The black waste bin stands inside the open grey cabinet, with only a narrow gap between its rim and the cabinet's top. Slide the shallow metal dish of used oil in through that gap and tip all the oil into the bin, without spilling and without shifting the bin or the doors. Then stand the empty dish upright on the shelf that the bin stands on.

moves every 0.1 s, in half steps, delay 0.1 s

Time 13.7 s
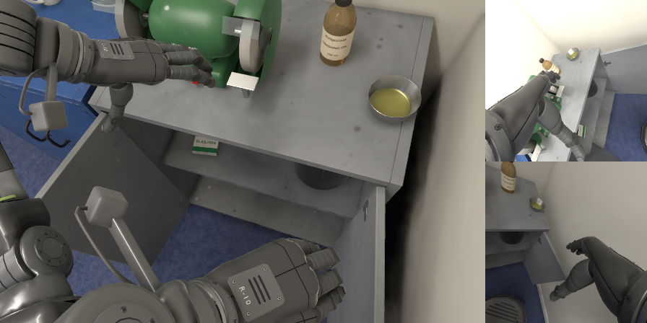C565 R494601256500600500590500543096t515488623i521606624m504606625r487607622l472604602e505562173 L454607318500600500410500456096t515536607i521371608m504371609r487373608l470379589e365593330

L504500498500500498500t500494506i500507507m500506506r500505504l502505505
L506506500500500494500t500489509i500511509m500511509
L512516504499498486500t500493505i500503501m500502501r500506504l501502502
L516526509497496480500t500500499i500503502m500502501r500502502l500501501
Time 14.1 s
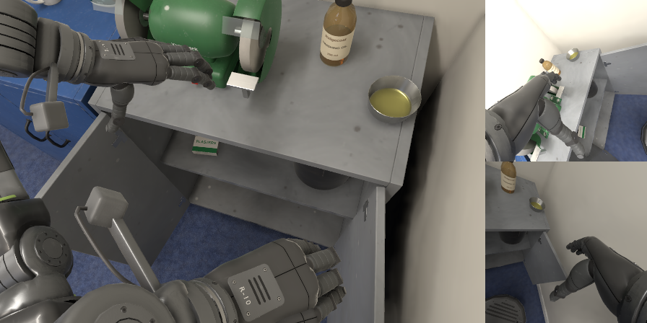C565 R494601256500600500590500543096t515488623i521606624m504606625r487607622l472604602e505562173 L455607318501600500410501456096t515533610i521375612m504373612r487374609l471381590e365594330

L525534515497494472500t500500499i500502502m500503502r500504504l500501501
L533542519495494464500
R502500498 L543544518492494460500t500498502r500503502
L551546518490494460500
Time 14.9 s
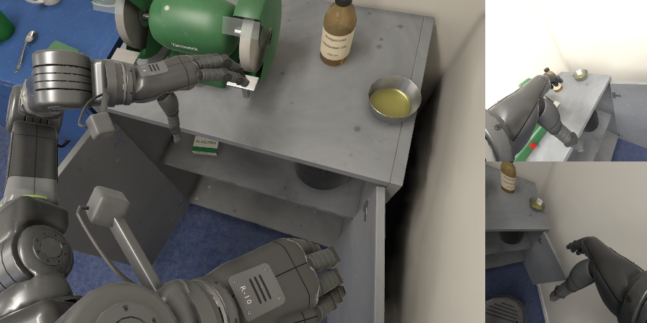C565 R494602256500600500590500543096t515488623i521606624m504606625r487607622l472604602e505562173 L472622324544590492422534448096t515526615i521381616m504381617r487380614l472384593e375637338

L607532514481484473500t500499500i500500499m500500501e544522508
L603526518479480479500t500502499i500496498m500498500e586554507
L599522520479478483500i500495498
L593524524477476483500t500503499
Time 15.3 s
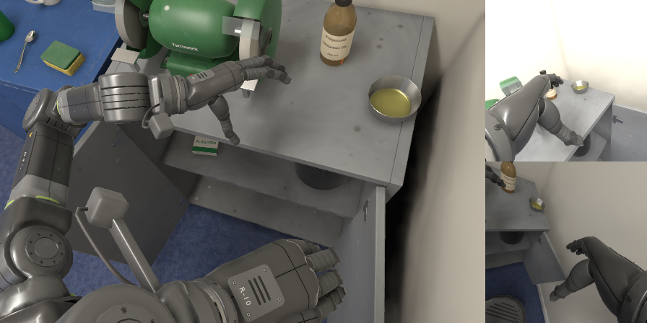C565 R494602256500600500590500543096t515488623i521606624m504606625r487607622l472604602e505562173 L492629327560579488434540436096t515522617i521383617m504382618r487380614l472384593e384644339

L583532531475474483500
L569538533475474479500
L561544532473474479500
L559548528473476479500
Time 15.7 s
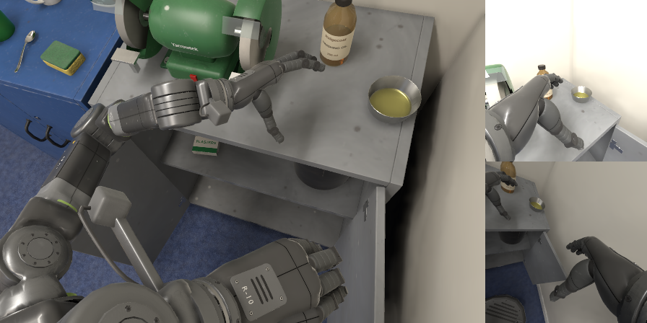C565 R494602256500600500590500543096t515488623i521606624m504606625r487607622l472604602e505562173 L509634333571569486450536421096t515525616i521381616m504381618r487380614l472384593e401657336

L561548524471476481500
L565546519471476485500
L565540517474474489500
L559534514478478495500
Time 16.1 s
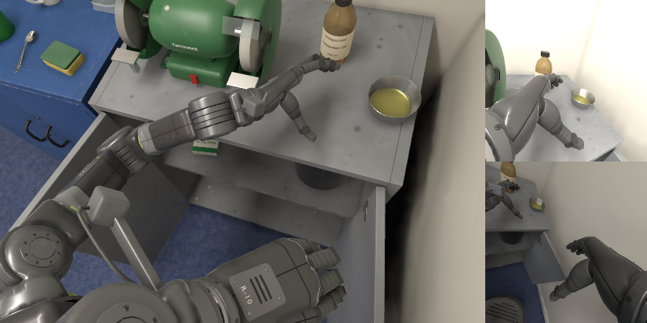C565 R494602256500600500590500543096t515488623i521606624m504606625r487607622l472604602e505562173 L521643339581557486468524409096t515525616i521381616m504381618r487380614l472384593e411670329

L548526510482480497500
L534518507486486499500
L522510503492490498500
hold
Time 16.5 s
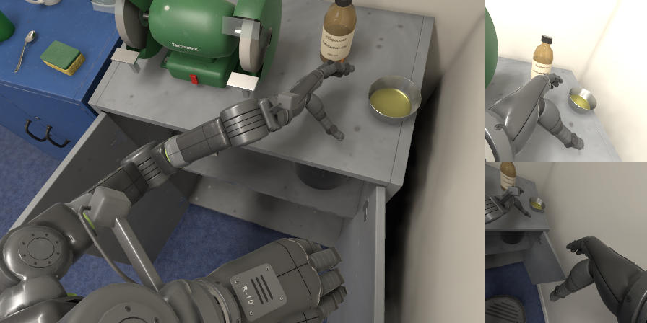C565 R494602256500600500590500543096t515488623i521606624m504606625r487607622l472604602e505562173 L531649342585552490480513403096t515525616i521381616m504381618r487380614l472384593e422675322

hold
L500496498500500500500
Le496494506
hold
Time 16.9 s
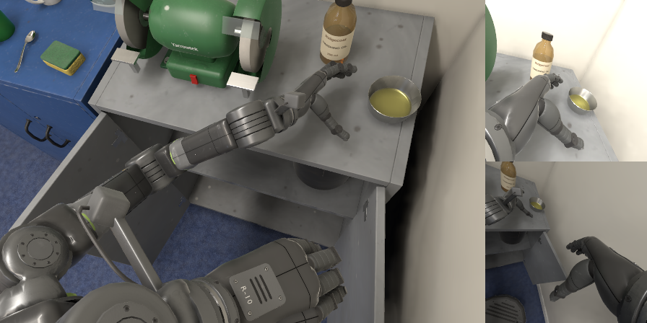C565 R494602256500600500590500543096t515488623i521606624m504606625r487607622l472604602e505562173 L533650342585552491482511402096t515525616i521381616m504381618r487380614l472384593e424675321

L498496498
hold
L504498500498498500500
L512502500496496500500
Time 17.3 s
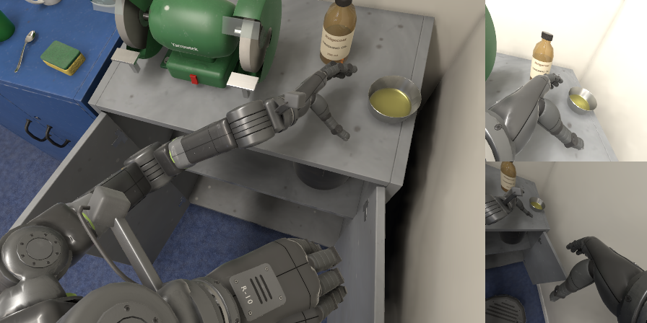C565 R494602256500600500590500543096t515488623i521606624m504606625r487607622l472604602e505562173 L533650342585552490482511402096t515525616i521381616m504381618r487380614l472384593e423674322

L528508503492490498500
L544516508488482498500
L563524514488476498500
L577528517492472500500
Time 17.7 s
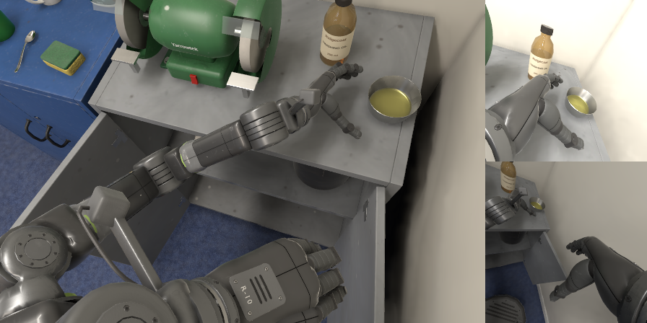C565 R494602256500600500590500543096t515488623i521606624m504606625r487607622l472604602e505562173 L539652344586551494490505401096t515525616i521381616m504381618r487380614l472384593e429675319

L577530515496472500500
L571524513498476500500
L557520512500484500500e551478476
L543514512500490500500
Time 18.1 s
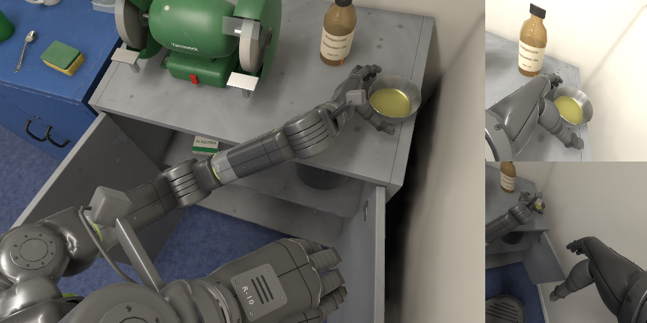C565 R494602256500600500590500543096t515488623i521606624m504606625r487607622l472604602e505562173 L554658348586551507507501400096t515525616i521381616m504381618r487380614l472384593e444673311

L526510509502494500500
L516504505500496500500
L508502502
L502498500500498500500
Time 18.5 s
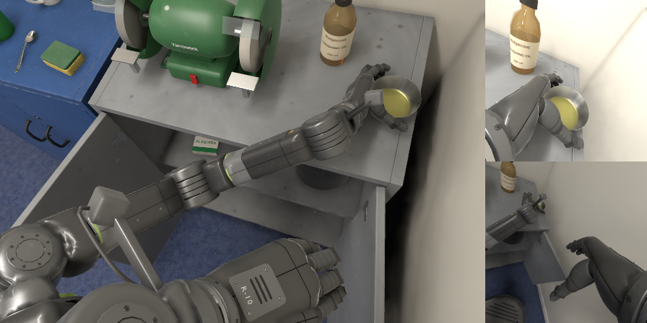C565 R494602256500600500590500543096t515488623i521606624m504606625r487607622l472604602e505562173 L559661350585551510511502401096t515525616i521381616m504381618r487380614l472384593e449670309

L500498498
hold
hold
hold
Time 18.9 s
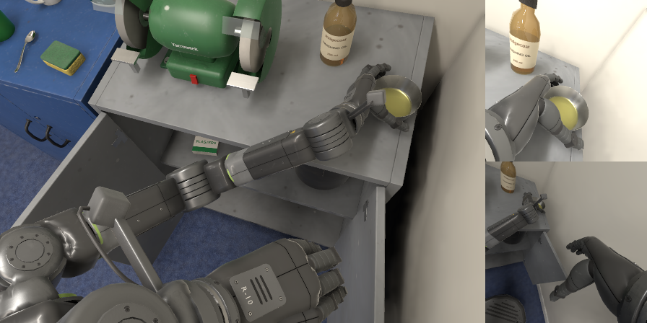C565 R494602256500600500590500543096t515488623i521606624m504606625r487607622l472604602e505562173 L559661350585551511511502401096t515525616i521381616m504381618r487380614l472384593e450670308

Ll499501501
L498496496
L498494496
hold
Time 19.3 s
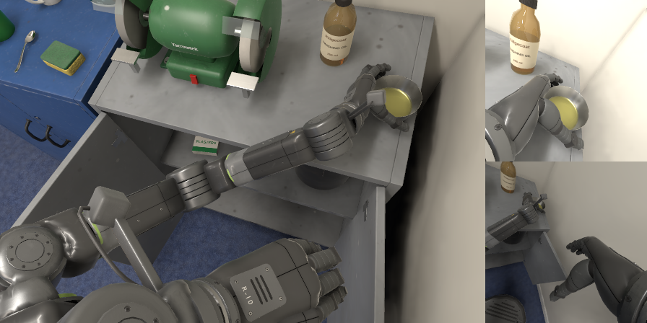C565 R494602256500600500590500543096t515488623i521606624m504606625r487607622l472604602e505562173 L559660350585551511511502401096t515525616i521381616m504381618r487380614l472384593e450670308

hold
Lt500498502i500504503m500505503r500504503l500504503
Lt500495503i500505503r500505504l500505504
Li500505503m500506503r500506504
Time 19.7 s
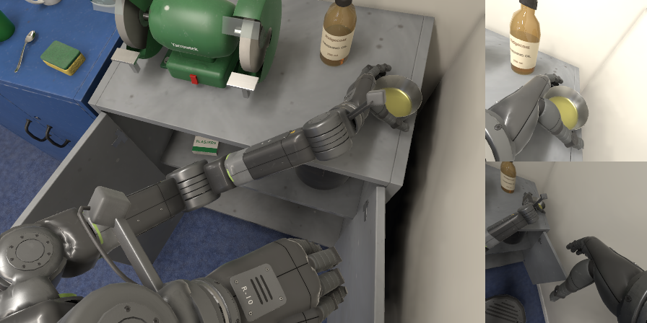C565 R494602256500600500590500543096t515488623i521606624m504606625r487607622l472604602e505562173 L559660350585551511511502401096t515524617i521383618m504383619r487382616l472386595e450670308

Lt500496502i500505503m500505503r500506504l500505504
Lm500505503r500507503l500505504
Lt500498501i500504503m500504503r500507503l500505504
Lt500498501i500505503m500505502r500506502l499504503
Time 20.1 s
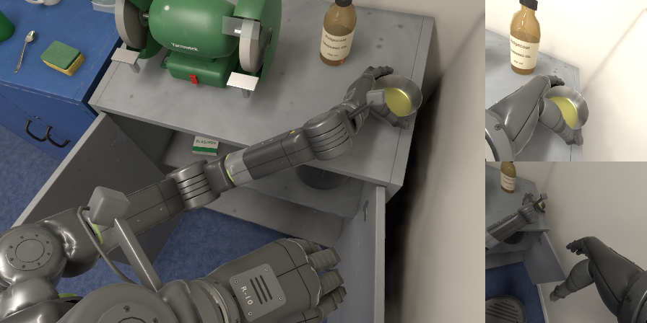C565 R494602256500600500590500543096t515488623i521606624m504606625r487607622l472604602e505562173 L559660350585551511511502401096t515519619i521389621m504389623r488389620l473390598e450670308

Lt500495503i500506503m500505502r500505501l499506504
Li500507503m500505501r500505500l499507504
Lt501500500i500502501m500504501r500505500
Lm500505500r500505500l499503502
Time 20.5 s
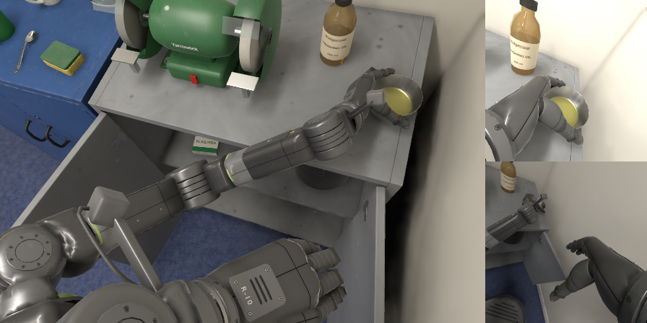C565 R494602256500600500590500543096t515488623i521606624m504606625r487607622l472604602e505562173 L559660350585551511511502401096t515519620i521392623m504396625r488397621l473396602e450670308

Lm500504500r500505500l498501501
Lt500499500m500504500r500505500
Lm500505500r499505500l498502501
Lr499505500l499504502
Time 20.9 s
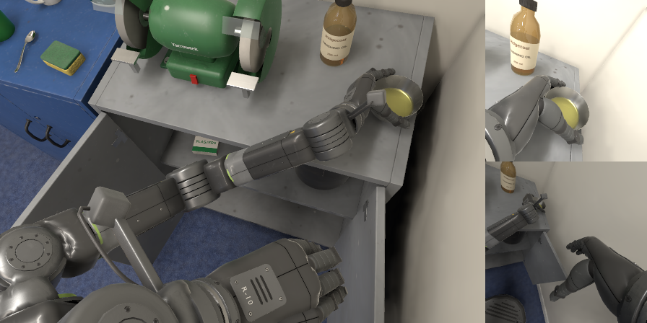C565 R494602256500600500590500543096t515488623i521606624m504606625r487607622l472604602e505562173 L559660350585552511511502401096t516519620i521392624m504401626r488404621l473396602e450670308

Lm500504500r500505500l499502501
Lm500505500r500506500
Lt500497501i500502501m500499500r500497500
Lt500491503i500504502m500500499l498506503
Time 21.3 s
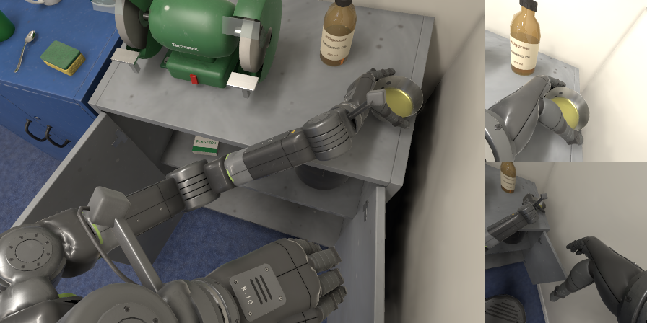C565 R494602256500600500590500543096t515488623i521606624m504606625r487607622l472604602e505562173 L559660350585552511511503401096t515519620i521393624m504405626r488408621l474397603e450670308

Lt500486504i500507502m500502500
L498500496t499486504i499509503m500505500r500499500l498506504
L498496494t499490502m500507500r500501500l499504502
L494490488m501509500l499502501
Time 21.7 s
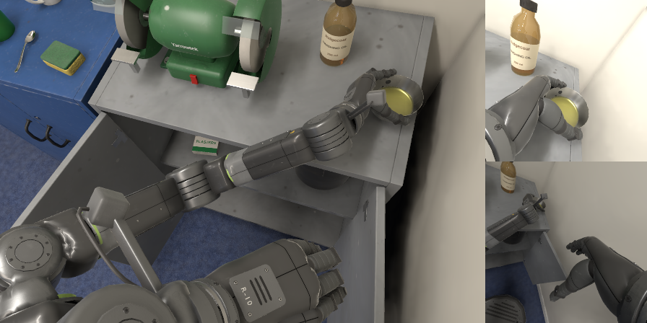C565 R494602256500600500590500543096t515488623i521606624m504606625r487607622l472604602e505562173 L559659350585551511511503401096t516512622i523395625m504402625r488404621l473401605e450670308

L489476476
L481460463500498498500
L472444443
L461442425502498498500
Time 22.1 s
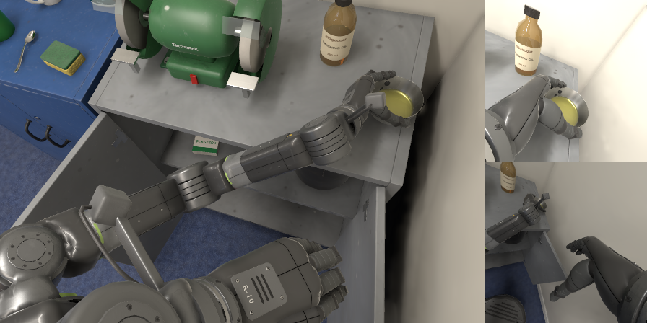C565 R494602256500600500590500543096t515488623i521606624m504606625r487607622l472604602e505562173 L556655345585551511512502401096t516509623i523395625m503401625r487404621l473403606e450670308

L454452410502498500500t497495501i497508502e499516486
L448468400500496500500e497520480
L446484396500496500500
L444494394500496500500e493526474
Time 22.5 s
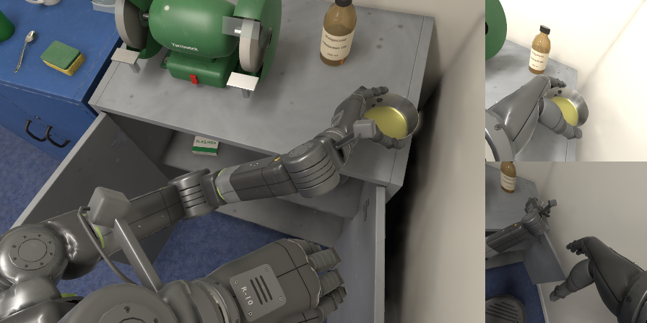C565 R494602256500600500590500543096t515488623i521606624m504606625r487607622l472604602e505562173 L548647328585551514514503401096t516510623i522395624m503401625r487404621l473403606e450673305

L444506396e490520488
L442516396500496500500t498495501e489520486
L442526398500496500500e487528472
L442538400500496500500e484536461
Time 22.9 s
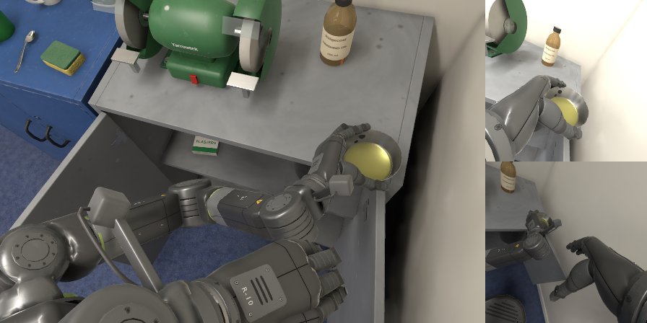C565 R494602256500600500590500543096t515488623i521606624m504606625r487607622l472604602e505562173 L537649309585550516517503401096t515511623i522395624m503401625r487404621l473403606e448678301

L444552410500494502500e474542459
L447572426500494502500e460552452
L454590448500492500500t497495500m502511500e442556458
L461604470500492500500e431552471
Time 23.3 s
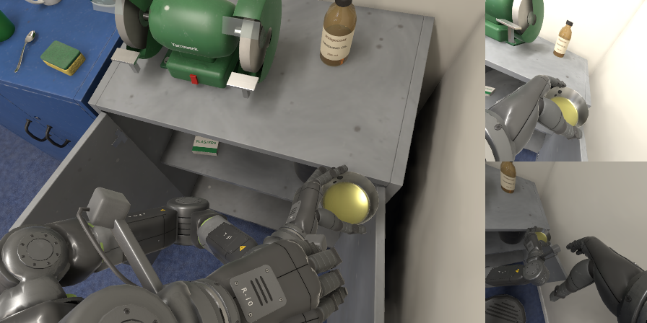C565 R494602256500600500590500543096t515488623i521606624m504606625r487607622l472604602e505562173 L527660293584551519520503402096t515511623i522395624m503401625r487404621l473403606e443685294

L467606487500490500500e431540485
L472602497500492500500e436532491
L478586501500492500500e448524494
L484570503t500496501i497507502m502510500e460516496
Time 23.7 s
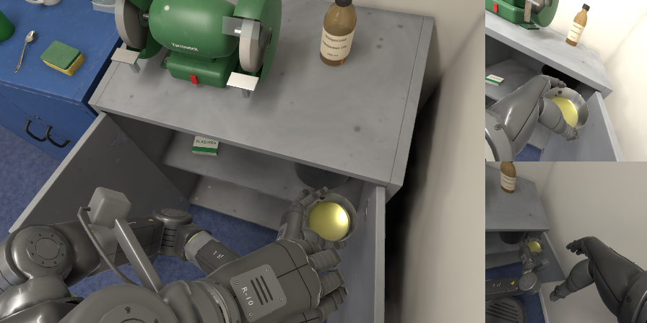C565 R494602256500600500590500543096t515488623i521606624m504606625r487607622l472604602e505562173 L521680291583550524526503404095t514509622i522396625m503402626r487404621l473403606e430694289

L488546502500496500500e474510497
L492528500e484506499
L496512498
L498502498
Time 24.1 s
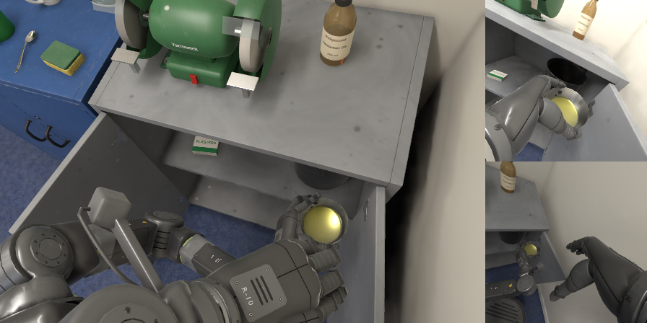C565 R494602256500600500590500543096t515488623i521606624m504606625r487607622l472604602e505562173 L519689292582550526529503404096t515510622i521396625m503402626r487404621l473403606e424697289

hold
hold
L498500512
L497502528502502502500
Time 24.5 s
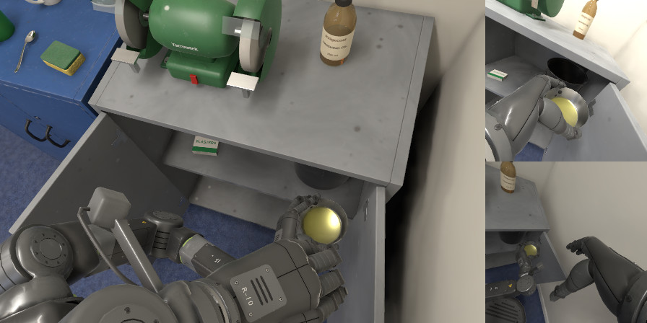C565 R494602256500600500590500543096t515488623i521606624m504606625r487607622l472604602e505562173 L519689292582551526528503404096t515510622i521396625m503402626r487404621l473403606e424697289

L494506556502504502500
L491510576504506498500e456486558
L488514599506508490500e439480572
L486512607507508482500e429476573
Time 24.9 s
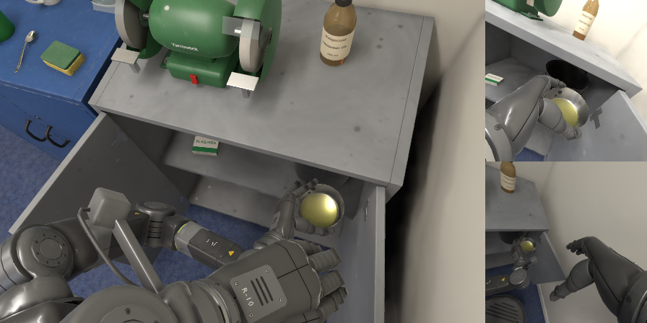C565 R494602256500600500590500543096t515488623i521606624m504606625r487607622l472604602e505562173 L518691303583550525526505403096t515510622i521396625m503402626r487404621l473403606e419696295

L490506604507504474500e434476559
L496498594509502468500e448478544
L507488586513500465500e469482529
L515484581515498467500e486496509
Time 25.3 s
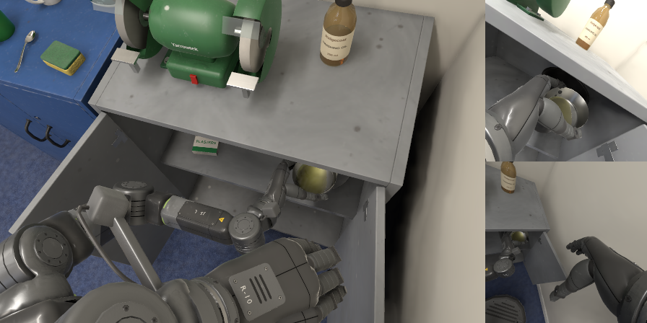C565 R494602256500600500590500543096t515488623i521606624m504606625r487607622l472604602e505562173 L517692323591533524524506403096t515510622i521396625m503402626r487404621l473403606e407691307

L525482579517496475500e506504494
L529488577519496485500e517508485
L533496573526498499500e526504489
L531504565530498511500e528496503
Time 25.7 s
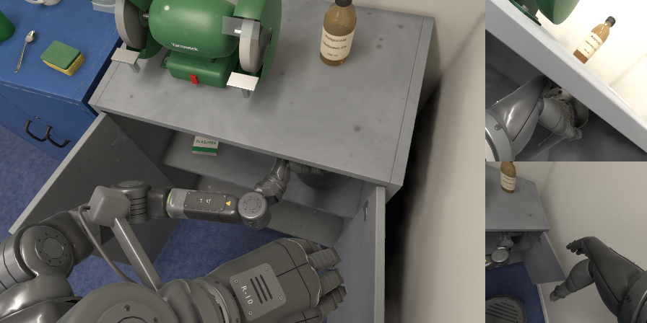C565 R494602256500600500590500543096t515488623i521606624m504606625r487607622l472604602e505562173 L522689339594516528526513405096t515510622i521396625m503402626r487404621l473403606e406691307

L524512551531498521500e525488515
L520514539529500525500
L515516529525500529500
L513514522523500529500
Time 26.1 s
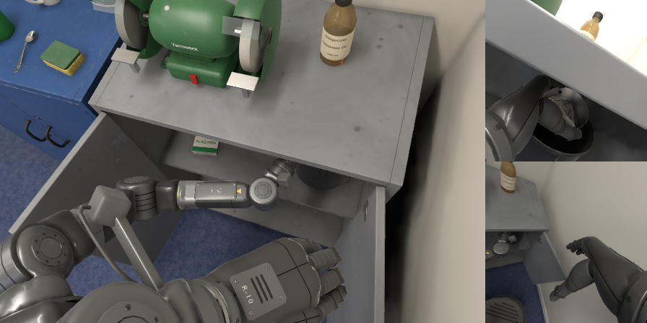C565 R494602256500600500590500543096t515488623i521606624m504606625r487607622l472604602e505562173 L527692349592523532523535409096t515510622i521396625m503402626r487404621l473403606e411689309

L511514518521500531500
L511516514521500533500
L508516510519500535500
L508518508517500535500
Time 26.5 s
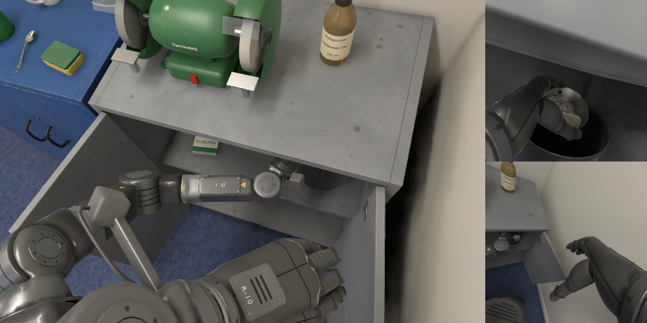C565 R494602256500600500590500543096t515488623i521606624m504606625r487607622l472604602e505562173 L529696353585537537514551415096t515510622i521396625m503402626r487404621l473403606e413687312

L508518506513500536500
L508520508509500538500e515484517
L508520508505502538500e517482517
L508520508505500538500e519482515
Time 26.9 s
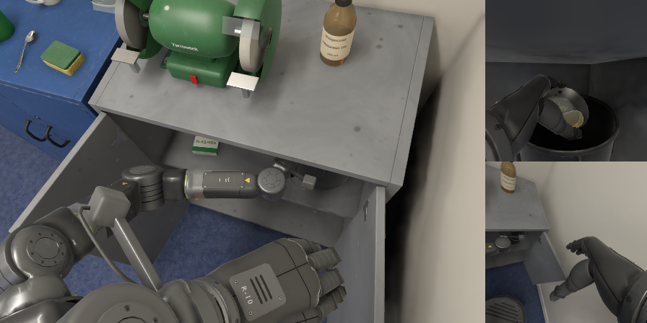C565 R494602256500600500590500543096t515488623i521606624m504606625r487607622l472604602e505562173 L530701355574554540500560420096t515510622i521396625m503402626r487404621l473403606e416685314

L506516506507498538500
L506512506509494538500
L504506504513492534500
L504498504519490531500
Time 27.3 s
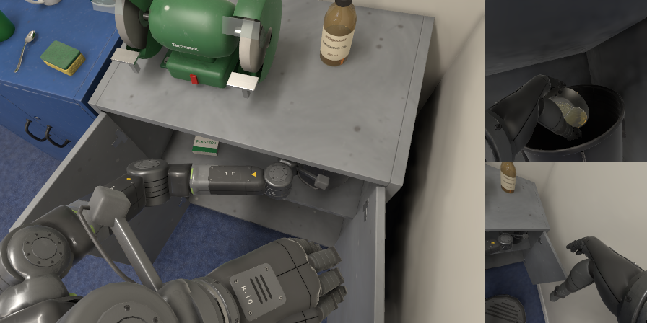C565 R494602256500600500590500543096t515488623i521606624m504606625r487607622l472604602e505562173 L531705357558568544487562423096t515510622i521396625m503402626r487404621l473403606e420682316

L500496502523492529500
L500492502525492529500
L500490500525492529500
L502486500525494529500
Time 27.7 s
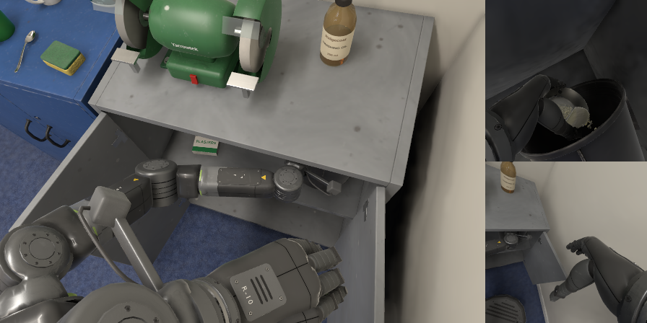C565 R494602256500600500590500543096t515488623i521606624m504606625r487607622l472604602e505562173 L531705358542570558478569431096t515510622i521396625m503402626r487404621l473403606e425681315

L502486496525496529500
L500484498525496529500
L500486496525496529500e520488501
L502486496525498529500
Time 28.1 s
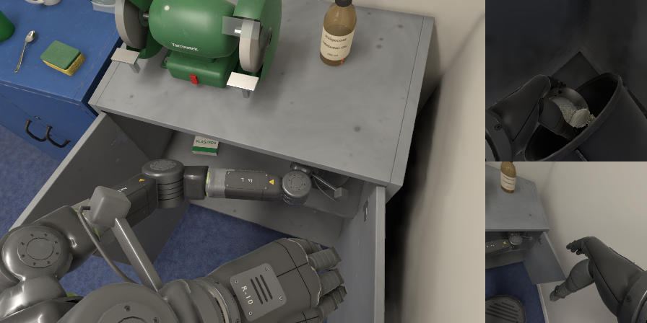C565 R494602256500600500590500543096t515488623i521606624m504606625r487607622l472604602e505562173 L530703359526567570466574442096t515510622i521396625m503402626r488404621l473403606e430679314

L504488496525500529500
L506488496525502529500
L506492496525502529500
L506492498525502529500
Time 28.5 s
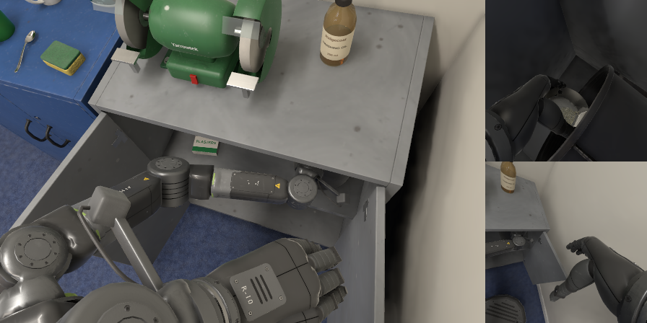C565 R494602256500600500590500543096t515488623i521606624m504606625r487607622l472604602e505562173 L531701359514558580451574454096t515510622i521396625m503402626r488404621l473403606e433677314

L506494498523500527500
L506494498521500523500
L504496498517500517500
L504496498510502512500
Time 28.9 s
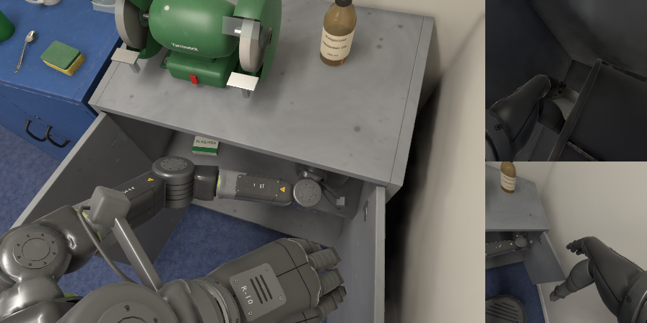C565 R494602256500600500590500543096t515488623i521606624m504606625r487607622l472604602e505562173 L532700359505548588438571465096t515510622i521396625m503402626r488404621l473403606e436676313

hold
L500496498502500502500
hold
hold
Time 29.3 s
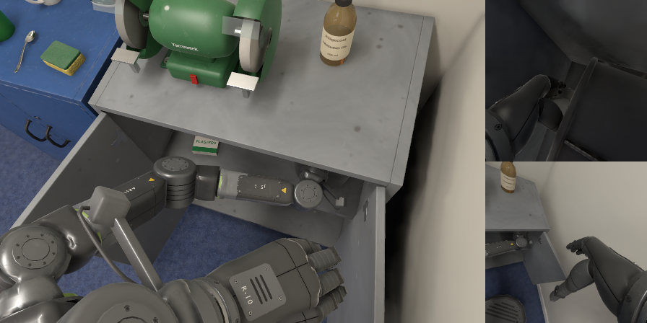C565 R494602256500600500590500543096t515488623i521606624m504606625r487607622l472604602e505562173 L532700359503545589435569468096t516510622i521396625m503402626r488404621l473403606e437676313

hold
hold
hold
hold
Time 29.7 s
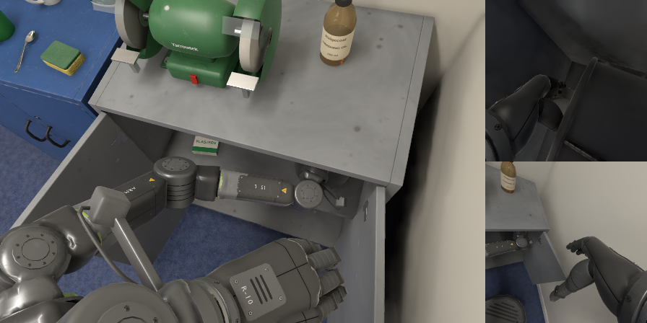C565 R494602256500600500590500543096t515488623i521606624m504606625r487607622l472604602e505562173 L532700359503545589436569468096t516510622i521396625m503402626r488404621l473403606e437676313

hold
hold
hold
hold
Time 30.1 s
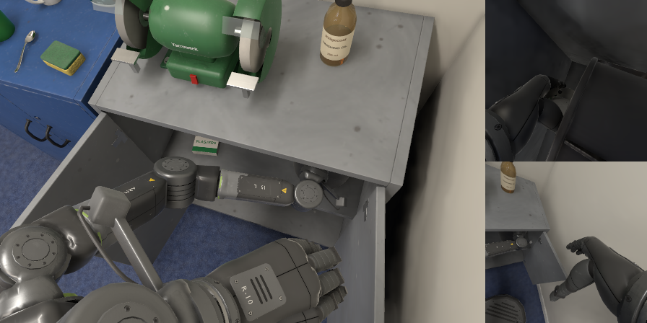C565 R494602256500600500590500543096t515488623i521606624m504606625r487607622l472604602e505562173 L532700359503545589436569468096t516510622i521396625m503402626r488404621l473403606e437676313

hold
hold
hold
hold
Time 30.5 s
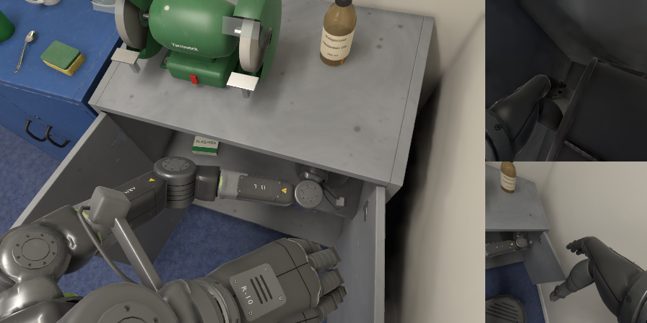C565 R494602256500600500590500543096t515488623i521606624m504606625r487607622l472604602e505562173 L532700359503545589436569468096t516510622i521396625m503402626r488404621l473403606e437676313

hold
hold
hold
hold
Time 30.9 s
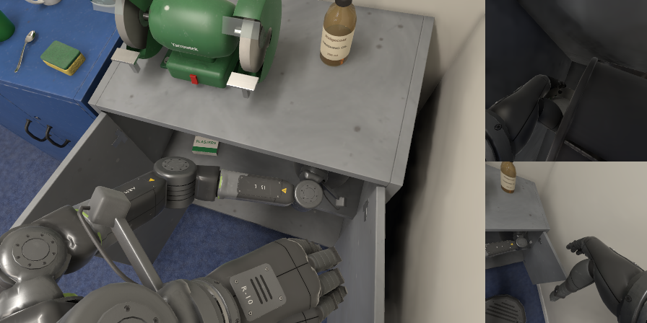C565 R494602256500600500590500543096t515488623i521606624m504606625r487607622l472604602e505562173 L532700359503545589436569468096t516510622i521396625m503402626r488404621l473403606e437676313

hold
hold
hold
hold
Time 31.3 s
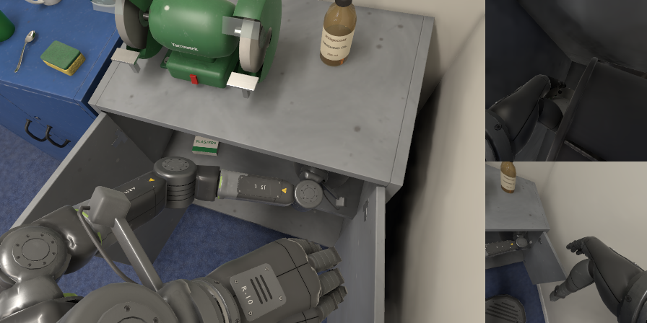C565 R494602256500600500590500543096t515488623i521606624m504606625r487607622l472604602e505562173 L532700359503545589436569468096t516510622i521396625m503402626r488404621l473403606e437676313

hold
hold
hold
hold
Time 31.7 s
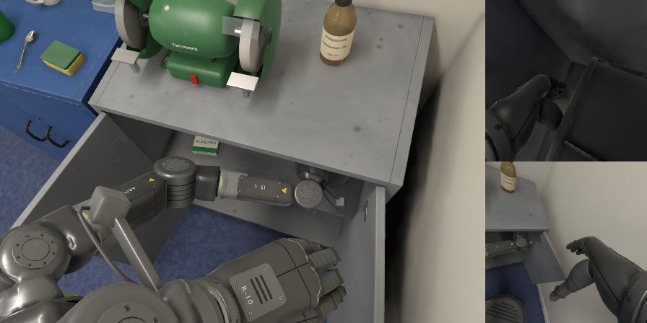C565 R494602256500600500590500543096t515488623i521606624m504606625r487607622l472604602e505562173 L532700359503545589436569468096t516510622i521396625m503402626r488404621l473403606e437676313

hold
hold
hold
hold
